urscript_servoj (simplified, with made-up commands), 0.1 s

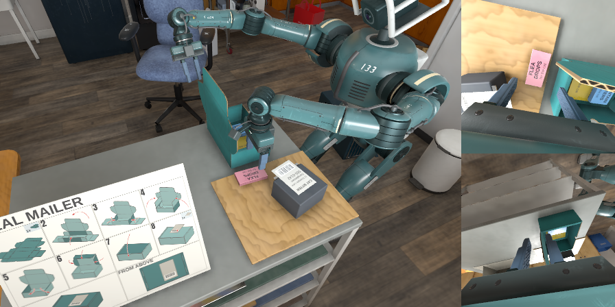R joints 105 33 -97 36 -53 99 -81, 602 -281 175, -3 49 -87, -100 1 4, 30. L joints 107 22 -103 73 -72 87 -134, 544 110 104, 0 -1 -100, -6 -100 1, 81. Torso joints 258. Base. Camera 874 643 757, -29 -63 -72, -91 41 0
right: servoj([1.8291, 0.5700, -1.7014, 0.6257, -0.9282, 1.7341, -1.4053])
right: rq_move(186)
left: servoj([1.8703, 0.3865, -1.8055, 1.2822, -1.2641, 1.5267, -2.3441])
left: rq_move(68)
set_torso([0.258])
set_base([0.000, 0.000, 0.0000])

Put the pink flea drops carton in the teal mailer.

right: servoj([1.8296, 0.5713, -1.7014, 0.6287, -0.9282, 1.7336, -1.4040])
left: servoj([1.8166, 0.3900, -1.8258, 1.3008, -1.3055, 1.4751, -2.3534])
left: rq_move(104)
